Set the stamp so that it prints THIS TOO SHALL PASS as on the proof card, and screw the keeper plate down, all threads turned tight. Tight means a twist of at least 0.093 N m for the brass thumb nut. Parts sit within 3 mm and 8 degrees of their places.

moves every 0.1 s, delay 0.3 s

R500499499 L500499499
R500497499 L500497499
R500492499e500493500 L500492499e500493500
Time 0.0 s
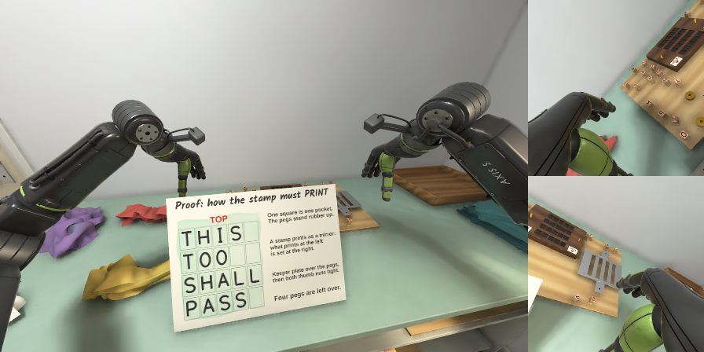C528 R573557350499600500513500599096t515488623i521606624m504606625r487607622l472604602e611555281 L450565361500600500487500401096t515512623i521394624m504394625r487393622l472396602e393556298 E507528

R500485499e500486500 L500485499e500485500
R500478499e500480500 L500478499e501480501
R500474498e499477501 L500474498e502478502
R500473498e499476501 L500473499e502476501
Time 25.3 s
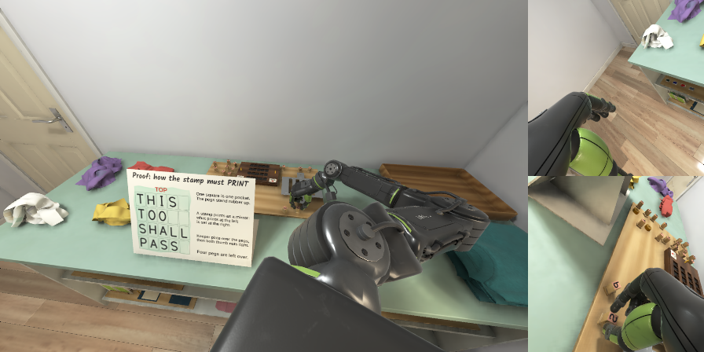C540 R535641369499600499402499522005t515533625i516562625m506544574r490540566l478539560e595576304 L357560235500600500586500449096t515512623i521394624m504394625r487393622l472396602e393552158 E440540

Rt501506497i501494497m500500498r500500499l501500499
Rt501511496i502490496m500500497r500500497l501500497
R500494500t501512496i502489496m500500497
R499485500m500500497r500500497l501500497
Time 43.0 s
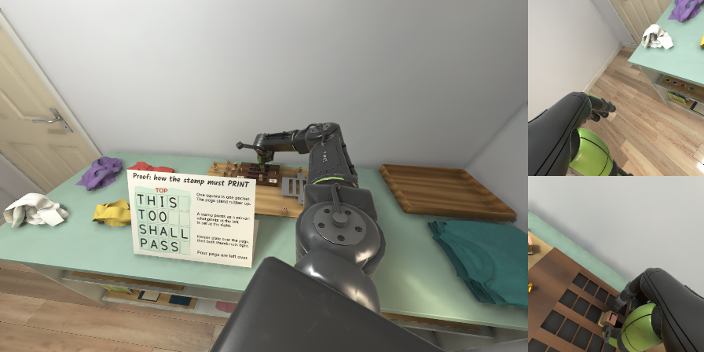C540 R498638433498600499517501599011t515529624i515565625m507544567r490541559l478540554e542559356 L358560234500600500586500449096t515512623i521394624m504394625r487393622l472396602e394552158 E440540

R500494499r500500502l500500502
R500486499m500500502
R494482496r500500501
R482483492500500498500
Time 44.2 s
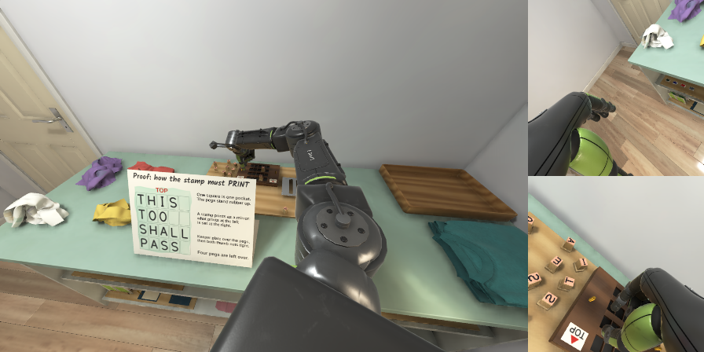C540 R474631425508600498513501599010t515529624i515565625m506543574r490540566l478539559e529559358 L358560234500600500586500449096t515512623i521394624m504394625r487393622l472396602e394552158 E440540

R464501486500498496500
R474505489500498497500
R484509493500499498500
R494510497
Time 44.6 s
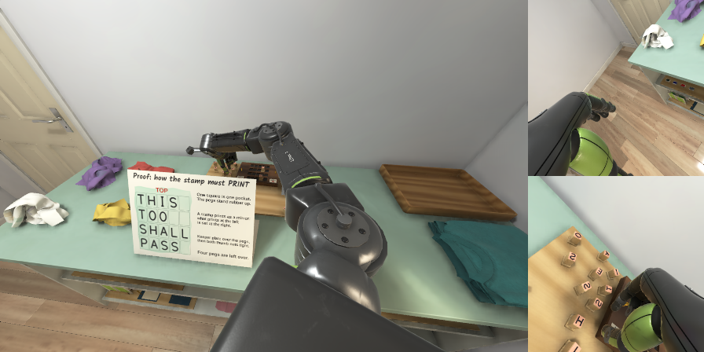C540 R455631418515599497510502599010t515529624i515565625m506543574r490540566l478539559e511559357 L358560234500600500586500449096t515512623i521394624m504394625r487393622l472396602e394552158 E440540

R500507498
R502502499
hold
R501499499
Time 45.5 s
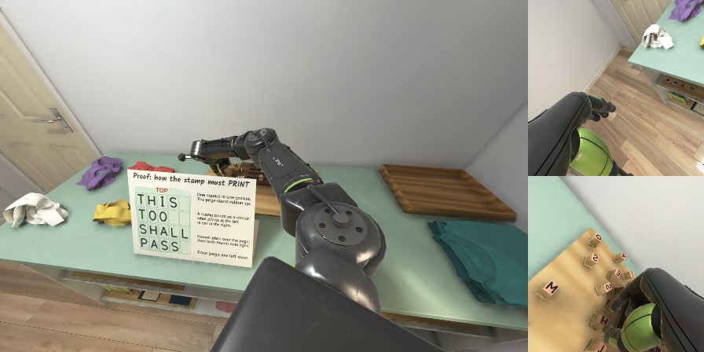C540 R449636416518598497509501600011t515529624i515565625m506543574r490540566l478539559e501563355 L358560234500600500586500449096t515512623i521394624m504394625r487393622l472396602e394552158 E440540

R502510499
R501508499
R500505499
hold
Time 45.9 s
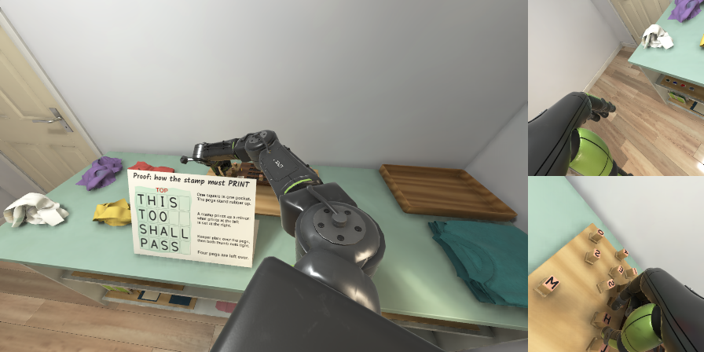C540 R450641416518598497509501600013t515527624i515566625m506543574r490540566l478539559e501565354 L358560234500600500586500449096t515512623i521394624m504394625r487393622l472396602e394552157 E440540

hold
hold
hold
hold
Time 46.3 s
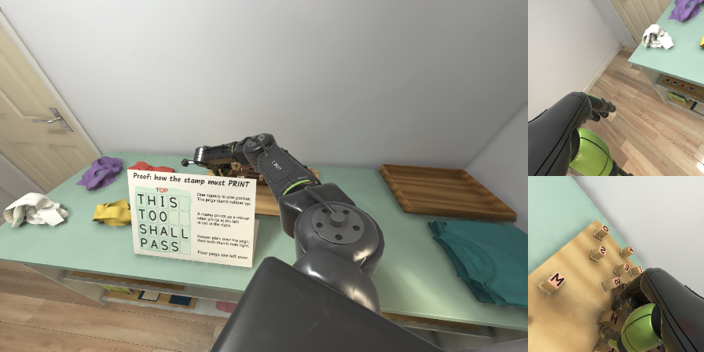C540 R450643416518598497509501600013t515527624i515566625m506543574r490540566l478539559e500566354 L358560234500600500586500449096t515512623i521394624m504394625r487393622l472396602e394552158 E440540

R501498499
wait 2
Rt500505500i500495500
hold
Rt500505500i500495500
Rt500504500i500495500
Rt500504500i500495500
Rt500501499i500498499
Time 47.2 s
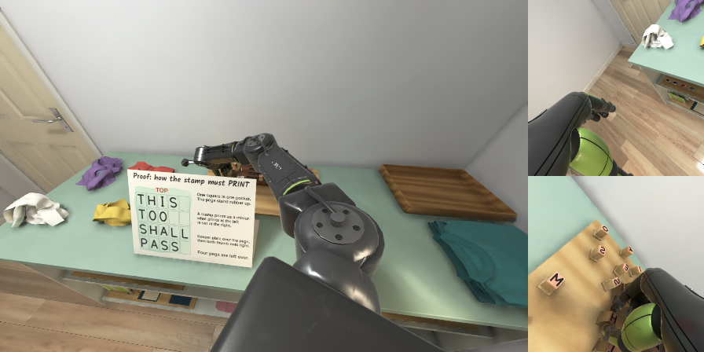C540 R450643416518598497509501600006t515531624i516562625m506543574r490540566l478539559e501566354 L358560234500600500586500449096t515512623i521394624m504394625r487393622l472396602e394552158 E440540

Rt501505498i501494498m500500499r500500499l500500499
Rt501510497i502491497m500500497r500500497l501500497
R501497499t501512497i502490497
R501489499i502490497m500500497r500500497
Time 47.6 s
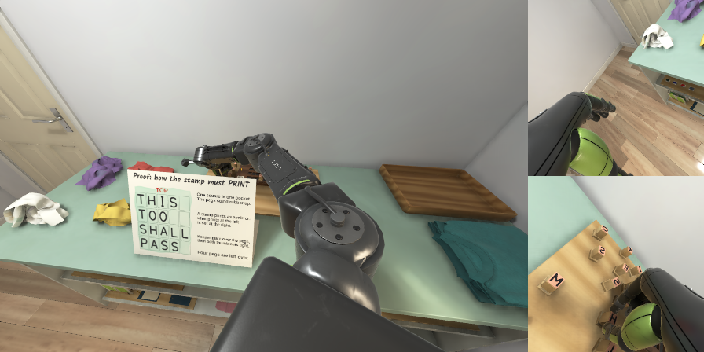C540 R450643416518598497509501600005t515532624i516560626m506544575r490540566l478539559e501566354 L358560234500600500586500449096t515512623i521394624m504394625r487393622l472396602e394552158 E440540

R502480499i501489496m500500497r500500497l501500498
R508472502m500500497l500500498
R516469507500501500500m500500497r500500497l500500498e516483505
R529474513m500500497r500500497l500500498e523486506
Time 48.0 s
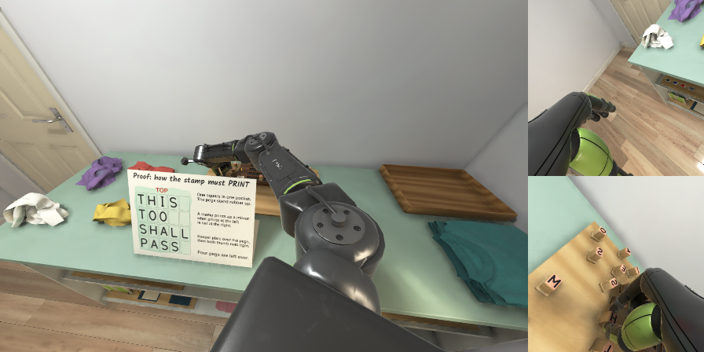C540 R450638416518598497509501600003t515533624i516559625m506544571r490540562l479539556e502564355 L358560234500600500586500449096t515512623i521394624m504394625r487393622l472396602e394552157 E440540

R540482519500502500500e529491505
R547491522m500500497r500501498l500501498e528495505
R548497522499502500500
R546499521500502500500m500500497r500501498
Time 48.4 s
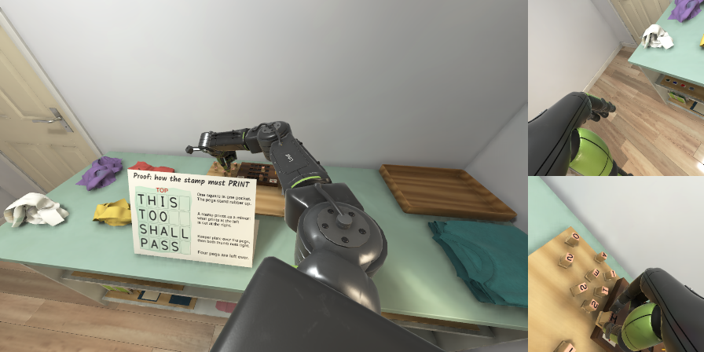C540 R462628422518598497511501599003t515533624i516559625m506544567r490540559l479540553e513558358 L358560234500600500586500449096t515512623i521394624m504394625r487393622l472396602e394552158 E440540

R543501520500502500500
R533507515m500501498r499501499l500501499
R521513509501501500500
R509514503
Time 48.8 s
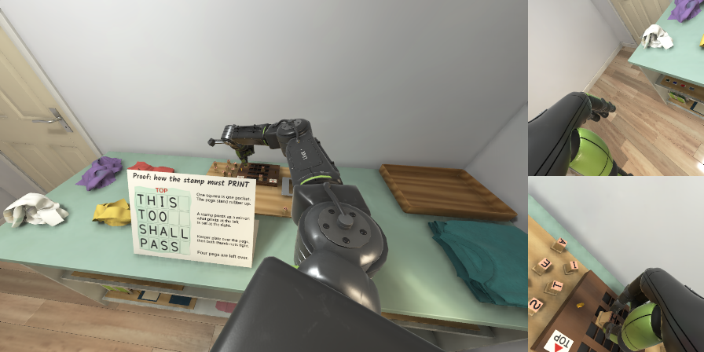C540 R480628431517598496513501599003t515533624i516559625m506544564r490541557l479540552e522558358 L358560234500600500586500449096t515512623i521394624m504394625r487393622l472396602e394552157 E440540

R503511499r500502499
R500505498
hold
hold
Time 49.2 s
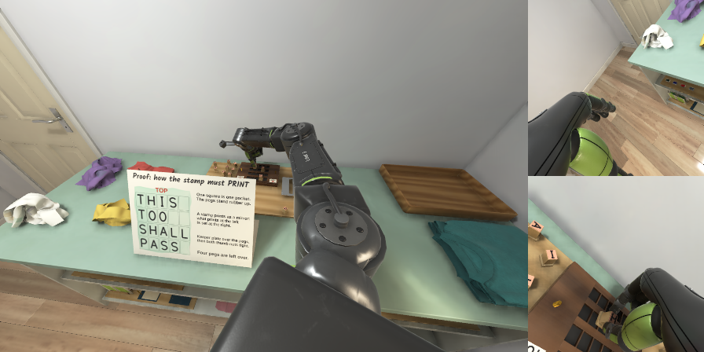C540 R487634434517598496515501599004t515533624i516559625m506545563r490542556l478541551e525561358 L358560234500600500586500449096t515512623i521394624m504394625r487393622l472396602e394552157 E440540

hold
hold
hold
R500499498
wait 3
R500499499500501500500
R500500500500502500500
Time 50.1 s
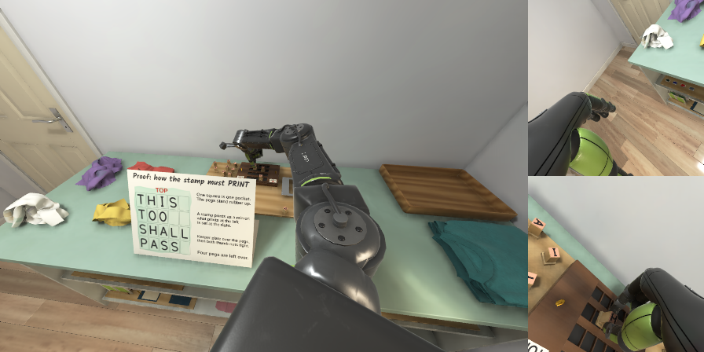C540 R487635434517598497515501599004t515533624i516559625m506545563r490543556l478541551e525561358 L358560234500600500586500449096t515512623i521394624m504394625r487393622l472396602e394552157 E440540

R500501500500502500500
R500501500
R500502499
R500502499
R500502498
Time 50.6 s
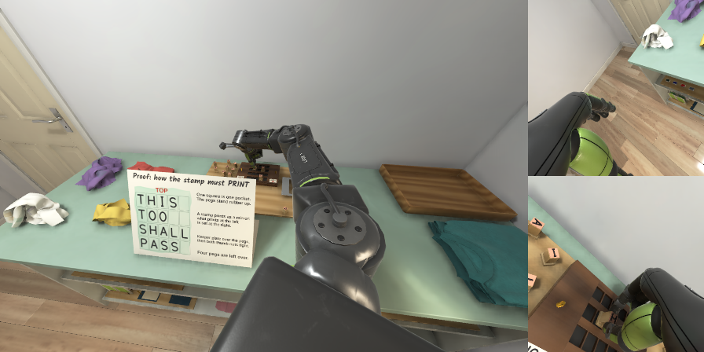C540 R487636435517598496517501599004t515533624i516559625m506545563r490543556l478541551e524562358 L358560234500600500586500449096t515512623i521394624m504394625r487393622l472396602e394552158 E440540

R500503498
hold
R500500499
hold
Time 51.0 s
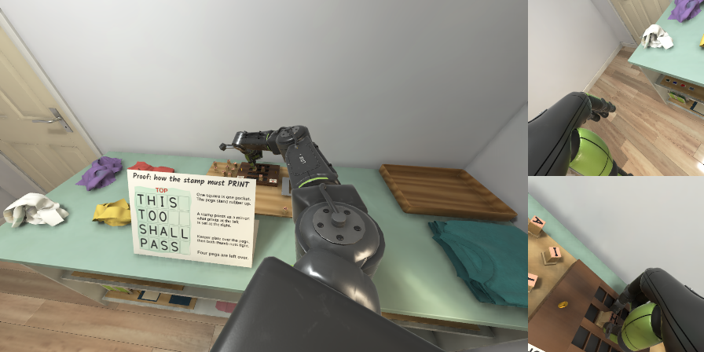C540 R487637435517598496517501599004t515533624i516559625m506545563r490543556l478541551e523563358 L358560234500600500586500449096t515512623i521394624m504394625r487393622l472396602e394552157 E440540

hold
Rt501509498i501492498
Rt500503499i500497499
Rt500499500i500501500
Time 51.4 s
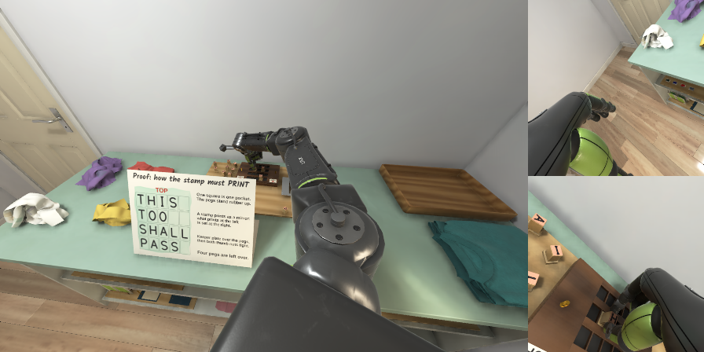C540 R487638435517598496517501599004t515533624i516559625m506545563r490543556l478541551e522563358 L358560234500600500586500449096t515512623i521394624m504394625r487393622l472396602e394552158 E440540

Rt500497500i500503500
Rt500496500i500503500
R501498498
Rt500499500i499502500m500499503r500498502l500499501
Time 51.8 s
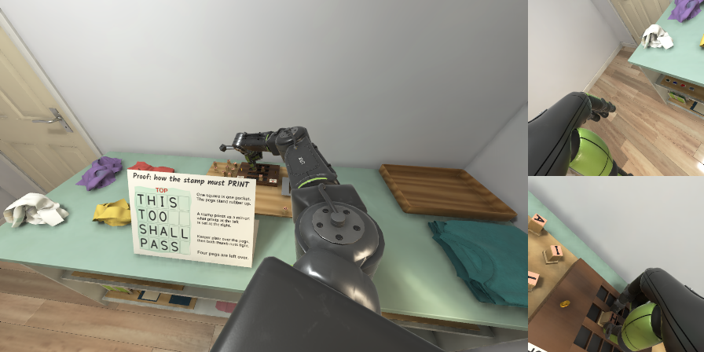C540 R487638435517598496517501599005t515532624i516560625m506545563r490543556l478541551e522563358 L358560234500600500586500449096t515512623i521394624m504394625r487393622l472396602e394552158 E440540

Ri499502500m500498504r500499504l501497503
Rm500499508r500497504l501498505
R500498499i500501500r500499506l500499503
Rr500499503l500500502
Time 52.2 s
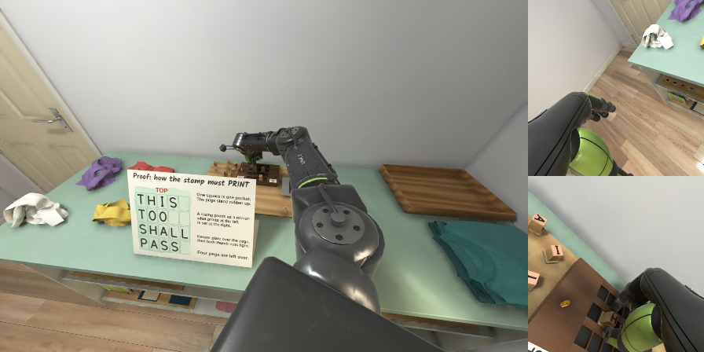C540 R487638435517598496517501599010t515529624i515563625m506545563r490543556l478541551e523563358 L358560234500600500586500449096t515512623i521394624m504394625r487393622l472396602e394552158 E440540

Rm500500502r500500502l500500502
R501496498m500500502r500500502
R501489498m500500502l501500502
R498482499500499501500m500500502r500500502l501500502
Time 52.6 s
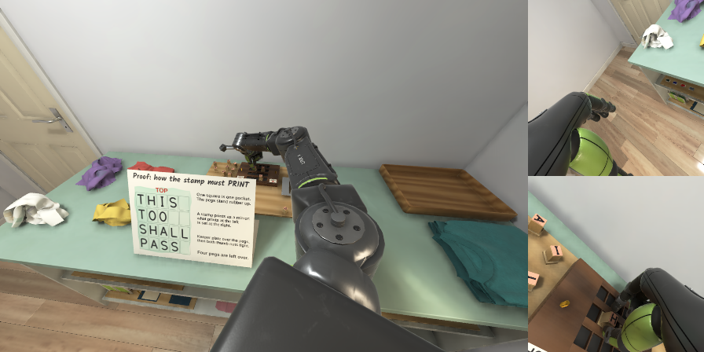C540 R487638435517598496517501599010t515529624i515565626m506543571r490540562l478539556e522563358 L358560234500600500586500449096t515512623i521394624m504394625r487393622l472396602e394552158 E440540

R488482499500495503500r500500502
R477485499501491505500l500500501e496492501
R468491499501487506500l500500501e492496500
R462496499500484508500
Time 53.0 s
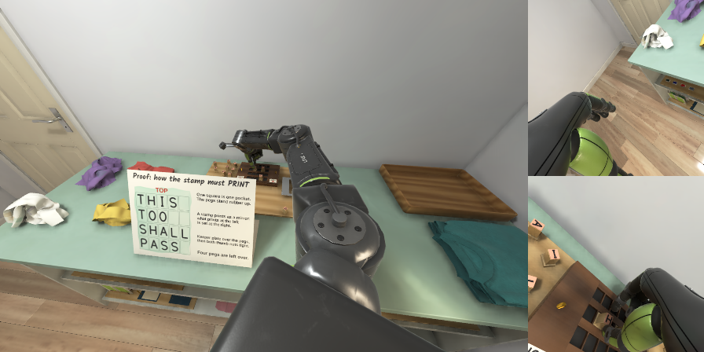C540 R487634435517599496516501599010t515529624i515565626m507543573r490540564l479539558e524561358 L358560234500600500586500449096t515512623i521394624m504394625r487393622l472396602e394552157 E440540

R462499499500484508500
R465500499500486508500
R472503499499489507500
R479506499499491505500
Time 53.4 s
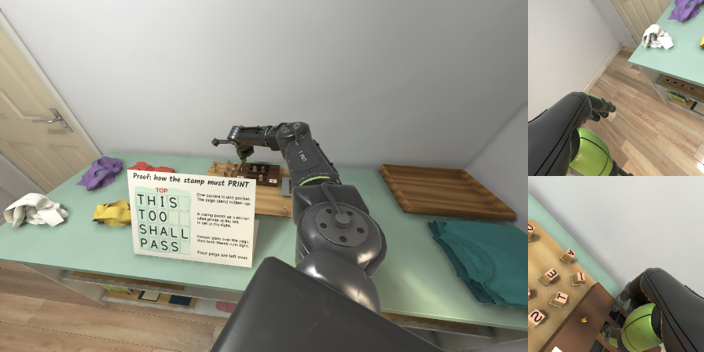C540 R473631435508600499497501600010t515529624i515565626m507543574r490540566l479539559e522560358 L358560234500600500586500449096t515512623i521394624m504394625r487393622l472396602e394552158 E440540

R489509499
R497510498
R501505498
hold
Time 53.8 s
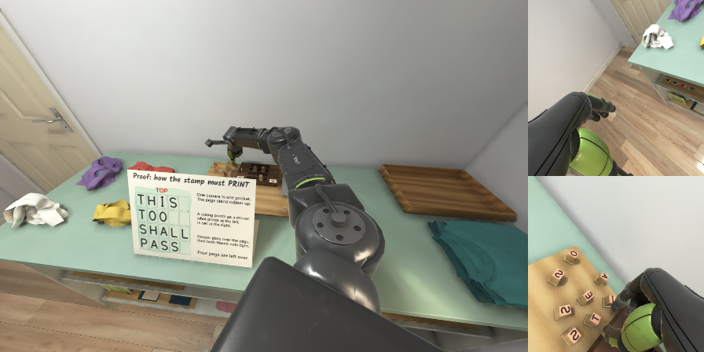C540 R460633436498600499479501598010t515529624i515565626m507543574r490540566l479539560e516563357 L358560234500600500586500449096t515512623i521394624m504394625r487393622l472396602e394552157 E440540

R501498499
hold
hold
R500502498t500498500i500501500
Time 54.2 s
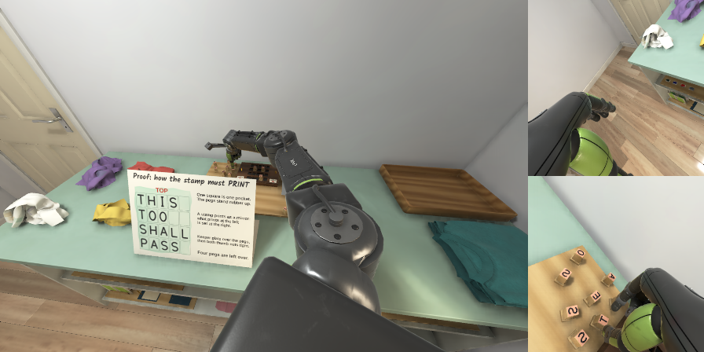C540 R459636436498600499478501598010t515529624i515565626m507543574r490540566l479539560e514565357 L358560234500600500586500449096t515512623i521394624m504394625r487393622l472396602e394552157 E440540

R500507498
R500510498i500501500
R500511498
R500509499
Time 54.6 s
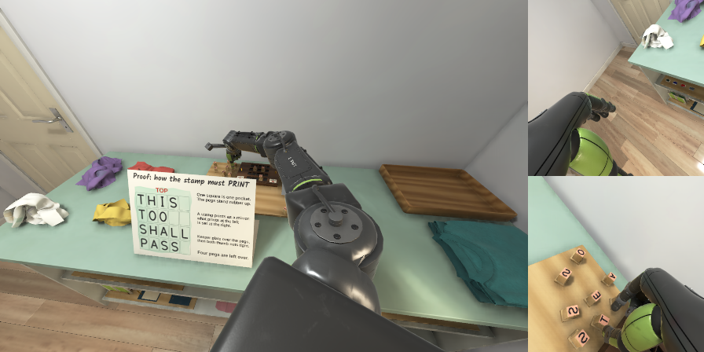C540 R459638436498600499479501598012t515528624i515566626m507543574r490540566l479539560e513566357 L358560234500600500586500449096t515512623i521394624m504394625r487393622l472396602e394552157 E440540

R500507498
hold
hold
hold
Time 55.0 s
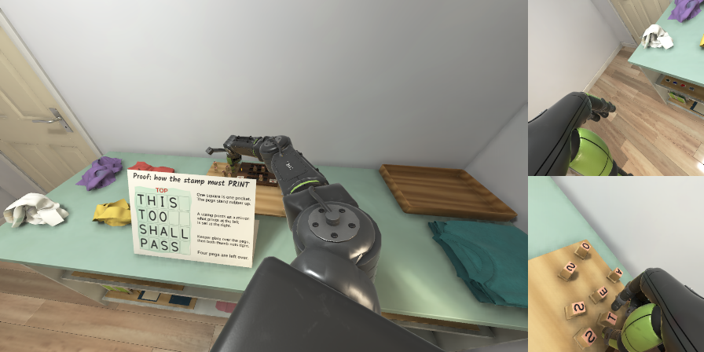C540 R458642436498600499479501598013t514527624i515566626m507543574r490540566l479539560e511569356 L358560234500600500586500449096t515512623i521394624m504394625r487393622l472396602e394552157 E440540

hold
Rt500505500i500495500
hold
Rt500505500i500494500
Rt501505500i501494500
Ri501494500
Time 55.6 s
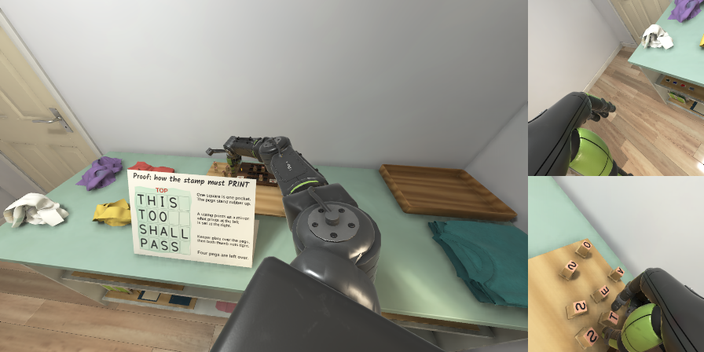C540 R458643436498600499479501598011t515528624i515565626m507543574r490540566l479539560e511569356 L358560234500600500586500449096t515512623i521394624m504394625r487393622l472396602e394552157 E440540

Rt501500500i500497500
Rt500504499i500495498
Rt500509497i501491496m500500497r500500497l500500498
R501497499t501513496i502489496l501500497
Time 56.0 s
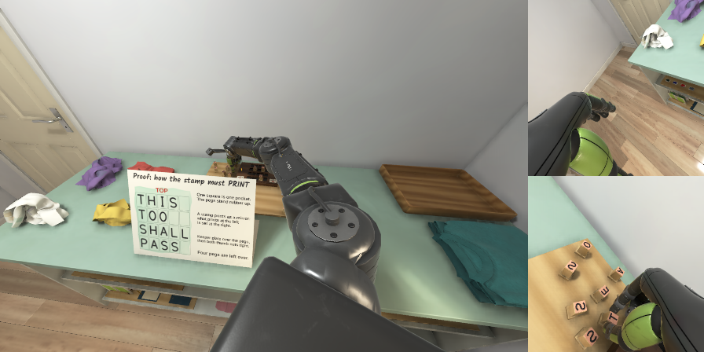C540 R458643436498600499479501598003t515533625i516559626m507543574r490540566l479539560e511569356 L358560234500600500586500449096t515512623i521394624m504394625r487393622l472396602e394552157 E440540

R501489499m500500497r500500497
R501480498501499500500i502489496m500500497r500500497l501501497
R503474495501494500500m500500497r500500497
R508472493500489500500m500500497r500500497l500500498e524482505
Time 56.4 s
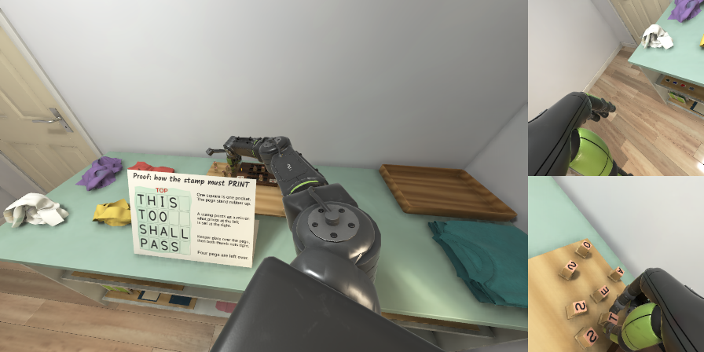C540 R458642436498600499479501598002t515533624i516558625m507543572r490540564l479539558e511569356 L358560234500600500586500449096t515512623i521394624m504394625r487393622l472396602e394552157 E440540

R513475490499482500500m500500497r500500497l500500498
R516481487499476500500
R517488486500474500500m500500497r500501497l500501498
R517492485500473500500
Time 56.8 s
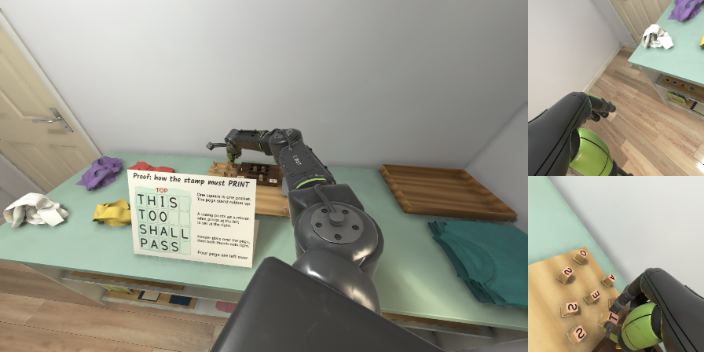C540 R461631434498600500467500594002t515534624i516558625m507544568r490540560l479539554e523561358 L358560234500600500586500449096t515512623i521394624m504394625r487393622l472396602e394552157 E440540

R517496485499473500500
R518498485499472501500m500501498r499501499l500501499
R518499485499472501500
R518499485500473500500
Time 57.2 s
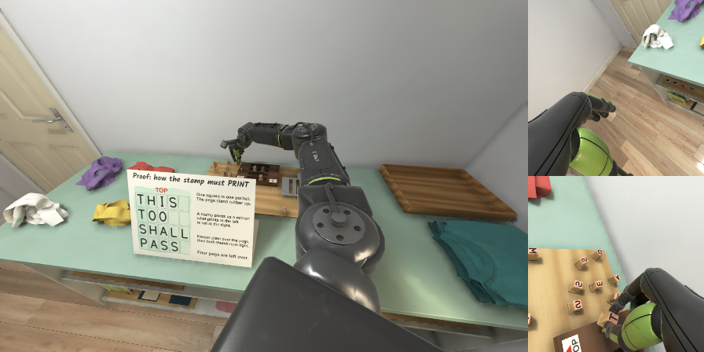C540 R467627429499600500437500577002t515534624i516558625m507544565r490541557l479540552e534560357 L358560234500600500586500449096t515512623i521394624m504394625r487393622l472396602e394552158 E440540

R517500485500474500500r500502499l500501499
R516502486499476501500
R513507489499481501500
R509512492500486500500
